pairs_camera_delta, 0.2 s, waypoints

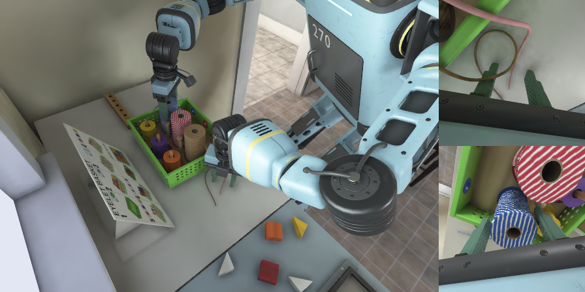R -165 -126 815, -6 67 74, -24 71 -66, 72. L 12 104 746, -7 67 74, 95 26 -15, 45. Base. Camera 1327, 6 -66 -75

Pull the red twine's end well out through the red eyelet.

R: position x=+1 y=-14 z=-14 rotation rx=+0.0 ry=+0.3 rz=+0.4 | L: position x=+0 y=+6 z=+7 rotation rx=+0.2 ry=-0.4 rz=+0.3 grip=-5
